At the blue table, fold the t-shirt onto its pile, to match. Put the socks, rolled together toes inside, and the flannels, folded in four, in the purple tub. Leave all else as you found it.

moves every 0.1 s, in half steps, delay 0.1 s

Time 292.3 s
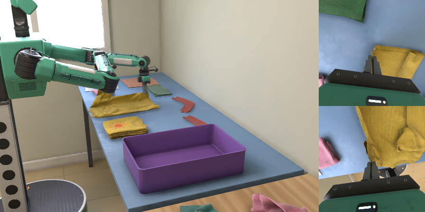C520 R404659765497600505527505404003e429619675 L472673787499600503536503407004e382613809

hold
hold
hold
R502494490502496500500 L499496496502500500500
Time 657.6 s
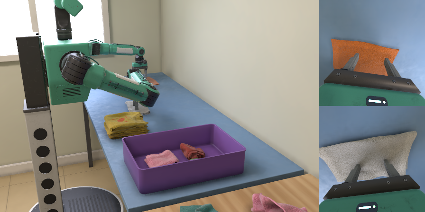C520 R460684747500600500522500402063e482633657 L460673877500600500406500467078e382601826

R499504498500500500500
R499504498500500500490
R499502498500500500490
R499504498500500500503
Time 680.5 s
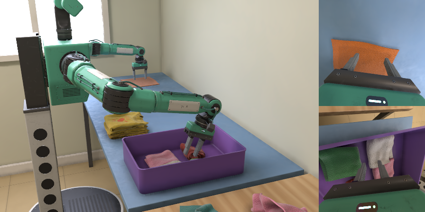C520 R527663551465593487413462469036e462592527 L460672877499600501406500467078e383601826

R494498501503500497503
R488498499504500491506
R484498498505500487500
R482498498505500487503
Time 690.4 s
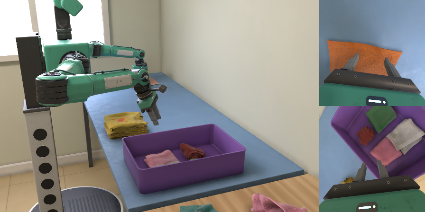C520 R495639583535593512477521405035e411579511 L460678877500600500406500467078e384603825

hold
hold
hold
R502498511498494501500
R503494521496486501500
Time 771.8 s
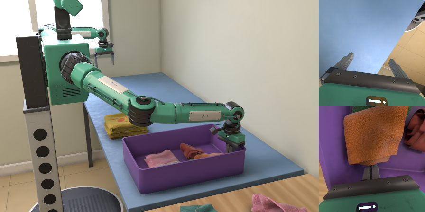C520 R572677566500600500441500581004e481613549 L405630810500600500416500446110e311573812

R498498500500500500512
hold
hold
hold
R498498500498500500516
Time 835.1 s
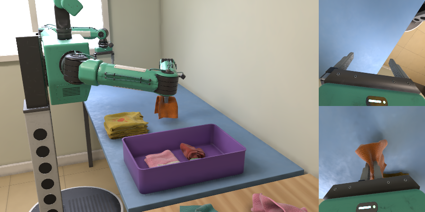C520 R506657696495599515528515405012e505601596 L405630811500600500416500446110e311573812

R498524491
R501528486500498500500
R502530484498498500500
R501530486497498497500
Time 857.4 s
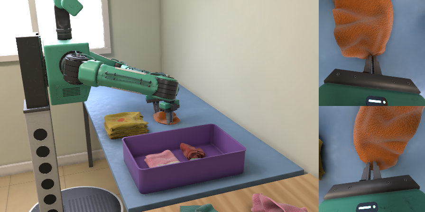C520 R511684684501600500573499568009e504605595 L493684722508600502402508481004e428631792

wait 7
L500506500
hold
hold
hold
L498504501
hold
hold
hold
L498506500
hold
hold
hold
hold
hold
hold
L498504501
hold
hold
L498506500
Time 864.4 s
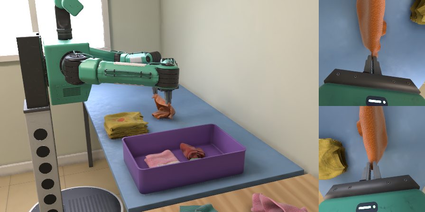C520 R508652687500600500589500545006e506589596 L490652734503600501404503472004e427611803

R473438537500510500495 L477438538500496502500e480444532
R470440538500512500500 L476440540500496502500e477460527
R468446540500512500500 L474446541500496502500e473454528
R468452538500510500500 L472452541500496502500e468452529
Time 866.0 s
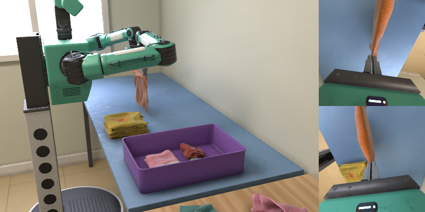C520 R475623718500600500594500533003e503573632 L458623766501600500405501467004e388591826

R462494522 L460494519
R467496519 L465496516
R479498509 L479498509
hold
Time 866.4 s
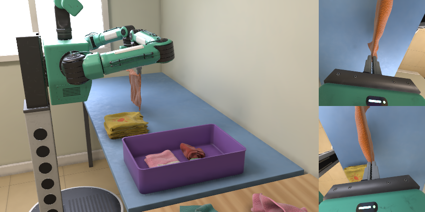C520 R467622723500600500594500533003e502572638 L450622771500600500406500467004e379591827

hold
hold
hold
hold
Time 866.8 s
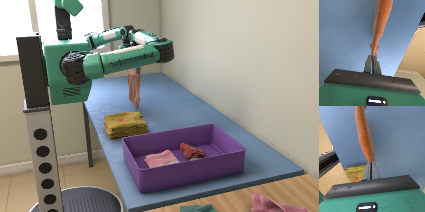C520 R467622723500600500594500533003e502572638 L450622771500600500405500467004e379591827

R497498495 L497496497
hold
hold
hold
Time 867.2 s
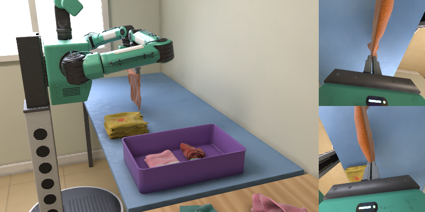C520 R467622723500600500594500533003e502572638 L450622771500600500405500467004e379590827

hold
hold
hold
hold
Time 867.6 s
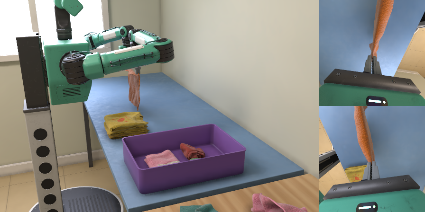C520 R467622723500600500594500533003e502572638 L450622771500600500405500467004e379590827

hold
hold
hold
hold
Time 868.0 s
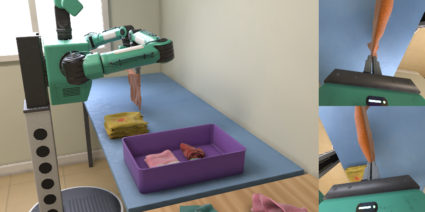C520 R467622723500600500594500533003e502572638 L450622771500600500405500467004e379591827

hold
hold
hold
hold
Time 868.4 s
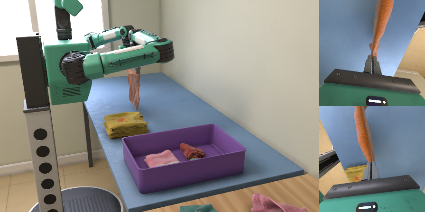C520 R467622723500600500594500533003e502572638 L450622771500600500405500467004e379591827

hold
hold
hold
hold
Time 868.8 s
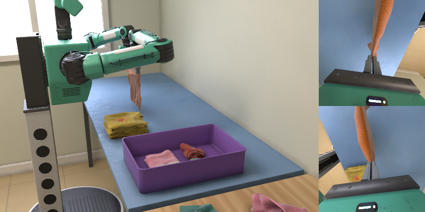C520 R467622723500600500594500533003e502572638 L450622771500600500405500467004e379591827

hold
hold
hold
hold
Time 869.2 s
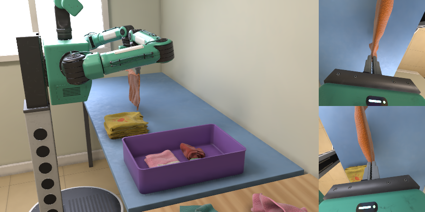C520 R467622723500600500594500533003e502572638 L450622771500600500405500467004e379591827

hold
hold
hold
hold
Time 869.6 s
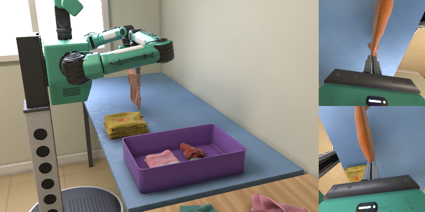C520 R467622723500600500594500533003e502572638 L450622771500600500405500467004e379591827

R493510494 L495510497
R489524493500502500500 L489524495
R489532493 L488530497e485502501
R493532494 L494530499
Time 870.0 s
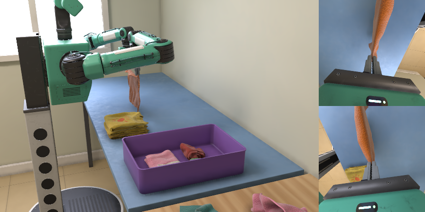C520 R465626723500600500595500533003e502574638 L448626771500600500405500467004e377591828

R501530496 L502530500
R513528499 L510528502
R528524505 L525524508
R540522512 L540522512
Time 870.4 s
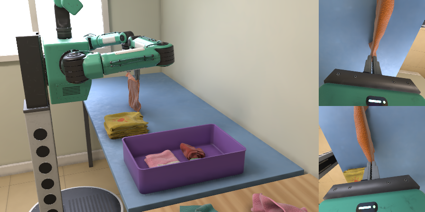C520 R467632723499600500595501533003e503578638 L450632772500600500405500467004e377593827

R548524516 L548524516
R550526514 L550526516
R548528514 L548526516
R544530513 L544528513
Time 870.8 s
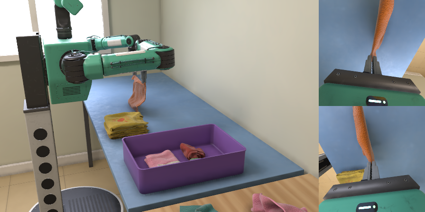C520 R478638726499600500595501533003e503582638 L461638776500600500405500467004e384596826

R540532512 L540532512
R540532512 L540534514
R540534512 L540532512
R539536509 L538532511
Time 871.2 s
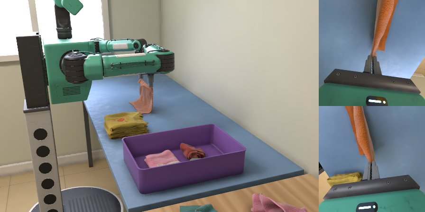C520 R487646730499600500595501533003e503587639 L470646779500600500405500467004e390600824

R537534509 L535532510e527510492
R535532510e498514510 L535532510e527508492
R531530509 L531530509
R527526507 L527528508
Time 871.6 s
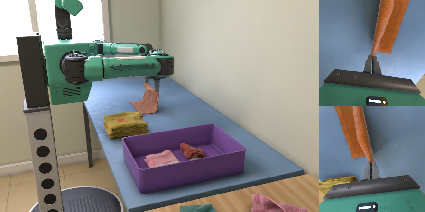C520 R495654733499600500595501533003e502590641 L478654782500600500405500467004e395602823

R523526506 L525526508
R523524506 L523524506500498500500
R520522503 L519520505
R516518502 L516516504
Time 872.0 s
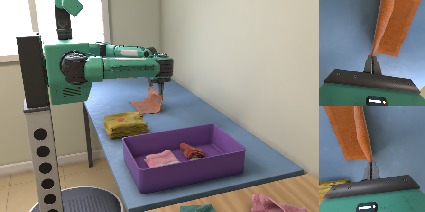C520 R501660735499600500595501533003e501594643 L484660784500600500406500467004e398605821

R508510500 L508508502
hold
hold
R499496498
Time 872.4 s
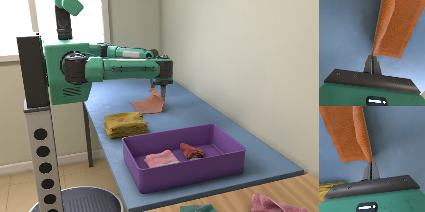C520 R503662735500600500595501533003e501595643 L486662784500600500406500467004e399605820

hold
hold
hold
R491498494 L491498496500500502500
R481500491500500502500 L481500493
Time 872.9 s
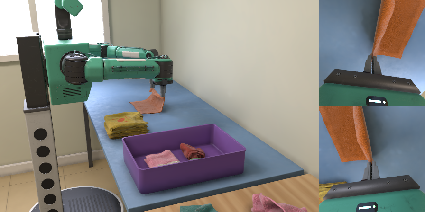C520 R502662735500600500595501533003e501595643 L485662784500600500406500467004e399605821

R476502490499500504500 L475500492499500504500
R472502489499502506500 L472500489499502506500
R470502489499502506500 L470502489499502506500
R468504488499500506500e500504500 L467506490499500506500
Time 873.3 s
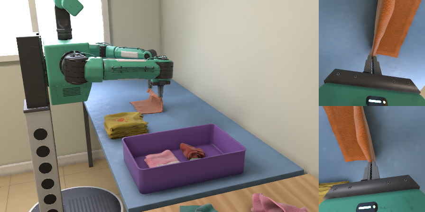C520 R497663734496600499595504532003e501596642 L480663783496600499405496468004e396606822

R466506488496500507500 L465506490498500508500
R466508488496500509500 L466508488498500510500
R462512487495500511500 L464510487497500512500
R462514487495500513500 L462514487497500514500
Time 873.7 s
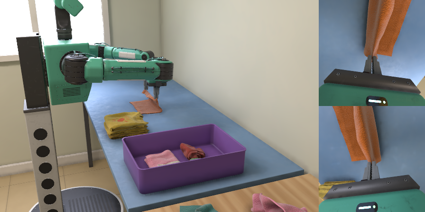C520 R490664732491600497594510532003e501598642 L473665780490599497406490468004e393607822

R462516489496500516500 L460516486494500515500
R462520489496500516500 L462518489494500515500
R462520487495500513500 L462518489497500514500e496500501
R460520486495500513500 L460518486497500514500
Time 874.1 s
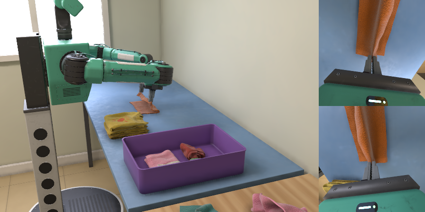C520 R482669729480598494592521532003e500604642 L465669778480598493408479468004e391608823

R462520487494500515500 L462518487494500515500
R467520490494500515500 L468522488494500515500
R479522493497500512500e494518507 L481524493497500512500
R491524496499500506500 L491524496499500506500
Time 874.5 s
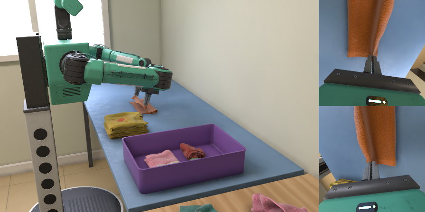C520 R474674727470595490590532531003e499608642 L457674776470595490410468469004e391610822

R497526497 L497524497499500504500
R499526498 L500524500
R504524499 L502522500
R506520499500500500500 L504520499
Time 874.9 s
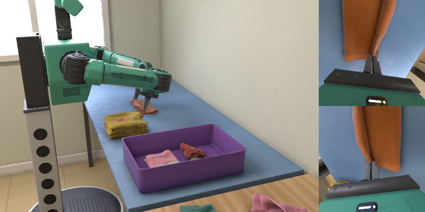C520 R474680727468594489589534531003e498612643 L457680776467594489411465469004e392612821

R502512499 L502512499
hold
hold
hold
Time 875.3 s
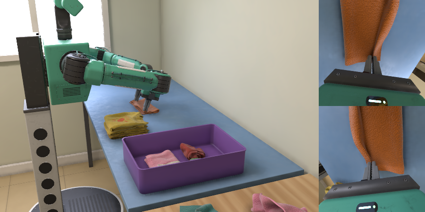C520 R475682728468594489589534531003e498612643 L458682776467594489411465469004e392613821

R495498495500500500511 L495496497500500498510
R491494494500500500523 L491492496500500498522
R487492493 L487490495
R487490495500500500512 L487490495500500500510
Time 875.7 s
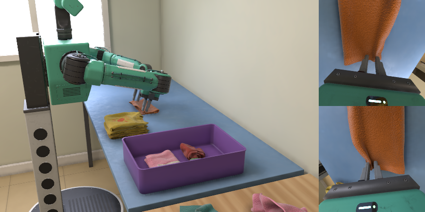C520 R473681727468594489589534531026e498612642 L456681776468594489411466469026e391612822

R487490495 L487490493
R489488495 L489488493
R495484497503500497500 L495484497503500497500
R500478498504500491500 L500478498504500491500
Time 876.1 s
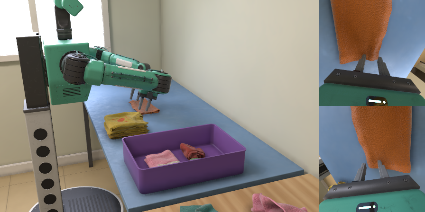C520 R471679727468594489589534531036e499611642 L454679775468594489411466469036e389611822

R504470499505500487500 L506470499505500487500
R508464500506500485503 L508464502506500485503
R510464500504500482500e508460502 L508462502506500483500
R508466500504500484500 L508466500504500484500
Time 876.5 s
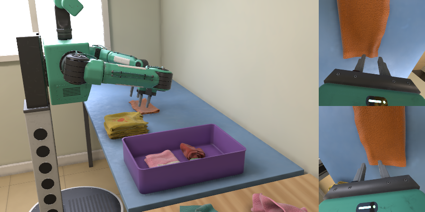C520 R473673727478597493592523532039e500604641 L456673776478597493408477468039e385608824

R504478501504500491500 L504478499502500490500
hold
hold
hold
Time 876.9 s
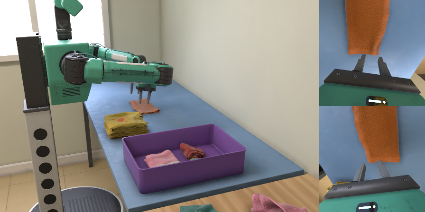C520 R474669727484599495593517532039e501602641 L457669776484599494407483468039e384607824

R499498498
hold
R499496498500502500500 L494494499500500500506
R498494501499510498500 L485488501500500498500
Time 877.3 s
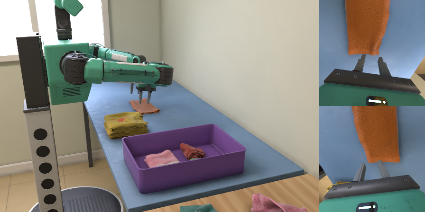C520 R474669727484599495593517532039e501602641 L456669776484599494407483468045e384607825

R497494503499516496504 L477482503503498497510
R497494505499518496500 L472478504503498497500
R497492505499520498503 L472476506501498496511
R496492507497522497500 L470476507501498496500
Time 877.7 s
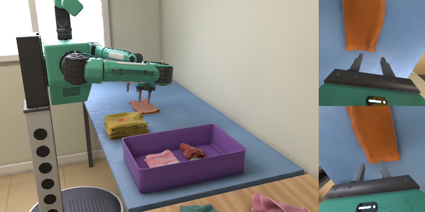C520 R473668729485599496597515518046e501601642 L451665777487599495407486466066e377604826

R496492507497522495504 L466476506503498497512
R496492509497524495500 L465474508503498497500
R495492511497528495504 L462472512503496495506
R495494511498528493500 L460472513501494494500
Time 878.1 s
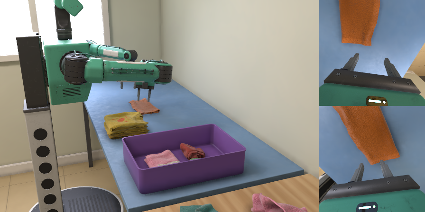C520 R473667732488599496599512499054e500600645 L444660780490599497407490464084e368600828

R495496511499530494503 L457472514501494496506
R493498513499532496500 L457470518503496497500
R494500515499532496504e493494519 L456470520503496495507
R494500517499532496500 L454470522501494494500
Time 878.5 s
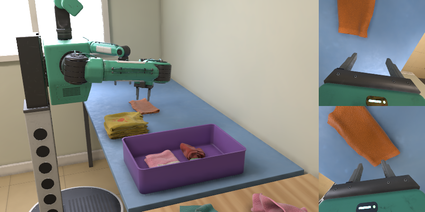C520 R472667735491600497597508476061e499599648 L434654784494600498408494460097e354595828

R493500519499532496504 L453470524501494496507
R491500520499532496500 L455470524503494497500
R491502520499534496504 L457470525503494495506
R493502521501534496500 L459470525501494494500
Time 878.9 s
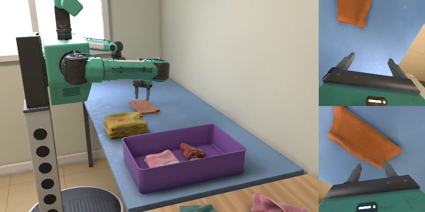C520 R470667740494600497588504452069e497599653 L425647790498600500410498456110e339588825

R493502519501532494504 L460470528501494496500
R494504517499532494500 L462470528
R492506517499532496500 L464470528500494500500
R494506517500530498500 L467470527
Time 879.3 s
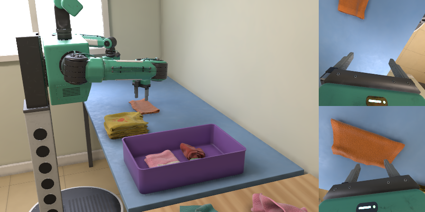C520 R469668744497600498573501432073e494600657 L416641797500600500412500452110e326583821

R494508515500528498500 L469472527502494500500
R495510513501528496500e490500516 L471474526502494500500
R495512511501528496500 L473474526500496500500e471498485
R495514511500524498500 L474476525500496500500e471500485
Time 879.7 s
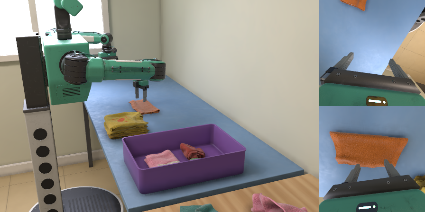C520 R468671748499600499557500418073e492601660 L410636803500600500414500449110e318580817

R495516511500522498500 L476478523500496500500
R496514509502520499500 L478478522500496502500
R496512507502520499500 L483480521500496500500
R497510505500518498500 L486482517502496500500
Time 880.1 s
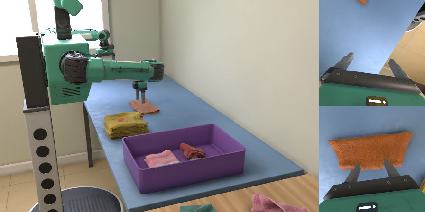C520 R467675751499600500543500410073e491604662 L406632809500600500416500447110e313579813

R497506503500512498500 L489486512
R498502501 L493492504
hold
hold
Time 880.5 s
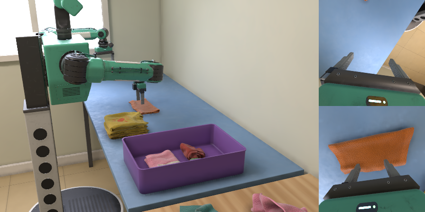C520 R467676751500600500538500407073e490604663 L404630811499600500416500445110e311579813

hold
hold
hold
L501498496
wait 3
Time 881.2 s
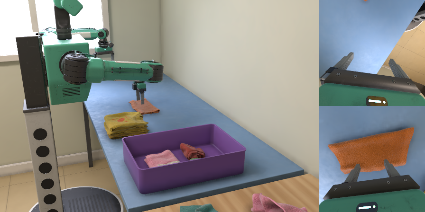C520 R467676751500600500538500407073e490604663 L405630811499600500416500446110e312579813

R500512498 L499498498
R502524499
R503530497
R503526497
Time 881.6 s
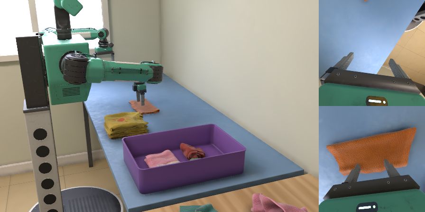C520 R468679751500600500538500407073e489607663 L405630811499600500416500446110e312579813

R500516498
hold
hold
hold
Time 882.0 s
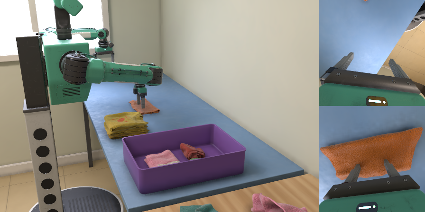C520 R468683751500600500538500407073e489609663 L405630811499600500416500446110e312579813

R499498498
R499502498
R499504498
R499504498
R499504498
